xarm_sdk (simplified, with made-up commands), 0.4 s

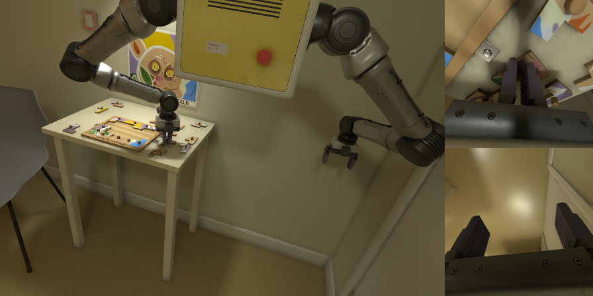R 325 -442 807, 0 0 -100, 0 -100 0, 94. L 235 282 782, 0 0 -100, 51 -86 0, 10. Base. Camera -719 -86 1340, 87 11 -49, 21 -97 14
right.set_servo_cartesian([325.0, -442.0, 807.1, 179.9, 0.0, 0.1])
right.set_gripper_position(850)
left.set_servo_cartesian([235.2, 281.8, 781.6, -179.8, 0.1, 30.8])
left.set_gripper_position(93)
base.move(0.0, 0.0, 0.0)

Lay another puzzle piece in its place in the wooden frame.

right.set_servo_cartesian([325.1, -441.9, 807.2, 179.9, 0.0, 0.1])
left.set_servo_cartesian([233.8, 293.8, 814.0, -179.8, 0.0, 25.8])
left.set_gripper_position(0)
